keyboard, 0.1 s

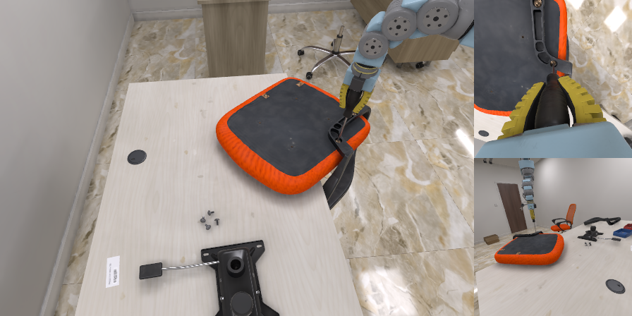R 336 610 684, 0 100 0, 84 0 -54, 17. Base. Camera 854, -1 78 63, 100 2 0

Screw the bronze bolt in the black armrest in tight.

> e8 x13
